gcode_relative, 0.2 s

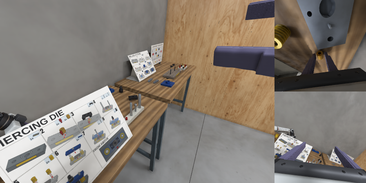R 371 -129 1395, 67 74 -7, 69 -59 42, 128. L 569 546 902, 46 -32 -83, 57 82 0, 38. Base. Head 5 28. Camera 161 8 1398, 88 8 -47, 9 -100 0

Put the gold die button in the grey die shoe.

T2 G91 G1 X-6.6 Y4.7 Z-1.6 A-0.4 B-0.7 C0.0 S37.8
